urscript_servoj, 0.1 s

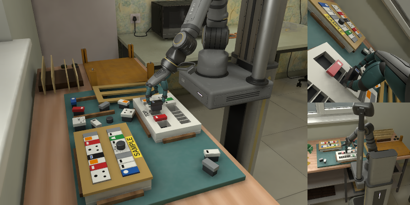R joints -59 8 -22 133 -66 20 97, 397 192 907, 0 0 -100, 100 1 0, 24, tips 14 14 105, 13 64 105, 5 37 52. Torso joints 536. Base. Camera 681 949 1321, -30 -83 -46, -94 34 0
servoj([-1.0368, 0.1386, -0.3914, 2.3241, -1.1483, 0.3563, 1.6883])
rq_move(178)
set_thumb([0.014, 0.014, 0.105])
set_index([0.013, 0.064, 0.105])
set_middle([0.005, 0.037, 0.052])
set_torso([0.536])
set_base([0.000, 0.000, 0.0000])

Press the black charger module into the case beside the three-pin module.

servoj([-1.0256, 0.1556, -0.3827, 2.3105, -1.1048, 0.3607, 1.6412])
rq_move(227)
set_thumb([0.015, 0.030, 0.102])
set_index([0.015, 0.048, 0.102])
